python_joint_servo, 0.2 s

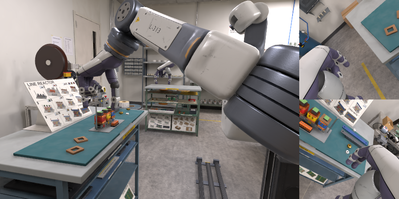R joints 99 81 -67 118 84 -88 37, 468 -368 1125, 0 -1 -100, 100 0 0, 66, tips 15 6 125, 24 87 126, 6 87 126, -9 40 66, -21 39 60. L joints 124 82 -95 118 86 -83 36, 470 371 1124, 0 0 -100, -100 0 0, 45, tips 15 -6 124, 15 -88 126, 7 -44 74, -10 -40 66, -21 -39 60. Torso joints 650. Base. Camera 213 786 1223, 28 -94 -18, -96 -29 2
right.servo_j([1.729, 1.406, -1.169, 2.064, 1.458, -1.540, 0.641])
right.gripper.move(0.066)
right.move_thumb(0.015, 0.006, 0.125)
right.move_index(0.024, 0.087, 0.126)
right.move_middle(0.006, 0.087, 0.126)
right.move_ring(-0.009, 0.040, 0.066)
right.move_little(-0.021, 0.039, 0.060)
left.servo_j([2.167, 1.423, -1.654, 2.055, 1.502, -1.454, 0.634])
left.gripper.move(0.045)
left.move_thumb(0.015, -0.006, 0.124)
left.move_index(0.015, -0.088, 0.126)
left.move_middle(0.007, -0.044, 0.074)
left.move_ring(-0.010, -0.040, 0.066)
left.move_little(-0.021, -0.039, 0.060)
torso.move(0.650)
base.move(0.000, 0.000, 0.000)

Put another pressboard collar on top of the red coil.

right.servo_j([1.729, 1.409, -1.169, 2.067, 1.457, -1.537, 0.642])
right.move_index(0.024, 0.088, 0.126)
right.move_ring(-0.010, 0.040, 0.065)
right.move_little(-0.021, 0.039, 0.059)
left.servo_j([2.168, 1.421, -1.654, 2.055, 1.502, -1.457, 0.635])
left.move_little(-0.021, -0.039, 0.059)
base.move(0.000, 0.000, 0.106)
